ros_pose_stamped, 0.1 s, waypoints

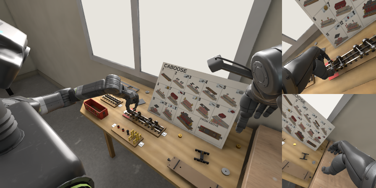R 443 -331 298, 0 0 -100, 100 0 0, 62, tips 15 9 124, 21 85 126, 4 86 125, -12 86 122, -28 88 109. L 494 142 57, -3 0 -100, -100 0 3, 22, tips 15 -21 124, 15 -70 125, 7 -45 62, -10 -43 56, -22 -42 51. Base. Camera 53 -312 586, 62 54 -56, 64 -77 -3
right_pose: {position: {x: 0.4425, y: -0.3311, z: 0.2977}, orientation: {x: -0.706, y: -0.708, z: 0.000, w: 0.001}}
right_gripper: {position: 0.0618}
right_thumb: {thumb_x: 0.0151, thumb_y: 0.0087, thumb_z: 0.1244}
right_index: {index_x: 0.0209, index_y: 0.0852, index_z: 0.1255}
right_middle: {middle_x: 0.0041, middle_y: 0.0857, middle_z: 0.1253}
right_ring: {ring_x: -0.0124, ring_y: 0.0862, ring_z: 0.1216}
right_little: {little_x: -0.0279, little_y: 0.0882, little_z: 0.1088}
left_pose: {position: {x: 0.4943, y: 0.1419, z: 0.0567}, orientation: {x: 0.707, y: -0.707, z: -0.012, w: 0.010}}
left_gripper: {position: 0.0217}
left_thumb: {thumb_x: 0.0150, thumb_y: -0.0210, thumb_z: 0.1242}
left_index: {index_x: 0.0149, index_y: -0.0700, index_z: 0.1251}
left_middle: {middle_x: 0.0067, middle_y: -0.0452, middle_z: 0.0625}
left_ring: {ring_x: -0.0097, ring_y: -0.0431, ring_z: 0.0556}
left_little: {little_x: -0.0220, little_y: -0.0418, little_z: 0.0506}
base: {forward: 0.0000, left: 0.0000, turn_left: 0.000}

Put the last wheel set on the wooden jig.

right_pose: {position: {x: 0.4426, y: -0.3308, z: 0.2978}, orientation: {x: -0.705, y: -0.709, z: -0.001, w: -0.002}}
right_gripper: {position: 0.0624}
right_thumb: {thumb_x: 0.0152, thumb_y: 0.0083, thumb_z: 0.1244}
right_index: {index_x: 0.0209, index_y: 0.0850, index_z: 0.1255}
right_middle: {middle_x: 0.0041, middle_y: 0.0855, middle_z: 0.1253}
right_little: {little_x: -0.0271, little_y: 0.0892, little_z: 0.1094}
left_pose: {position: {x: 0.4934, y: 0.1419, z: 0.0517}, orientation: {x: 0.707, y: -0.707, z: -0.013, w: 0.011}}
left_gripper: {position: 0.0061}
left_thumb: {thumb_x: 0.0163, thumb_y: -0.0320, thumb_z: 0.1222}
left_index: {index_x: 0.0164, index_y: -0.0585, index_z: 0.1224}
left_middle: {middle_x: 0.0067, middle_y: -0.0445, middle_z: 0.0633}
left_ring: {ring_x: -0.0098, ring_y: -0.0434, ring_z: 0.0556}
left_little: {little_x: -0.0216, little_y: -0.0419, little_z: 0.0509}
base: {forward: -0.0006, left: 0.0003, turn_left: 0.000}
